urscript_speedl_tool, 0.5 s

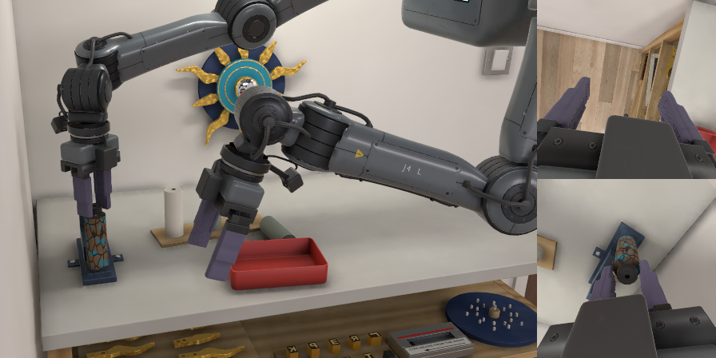R -294 467 1082, 0 100 0, -49 0 -87, 35. L -70 424 826, -34 93 -11, -32 0 95, 94. Base. Camera 609, 1 35 94, 100 -3 0

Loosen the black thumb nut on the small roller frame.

speedl(in_tool([0.000, 0.000, 0.000, 0.00, 0.00, 1.62]), a=5) # right
rq_move(160) # right
speedl(in_tool([0.000, 0.000, 0.000, 0.00, 0.00, 0.00]), a=5) # left
rq_move(0) # left
set_base([0.000, 0.000, 0.000])
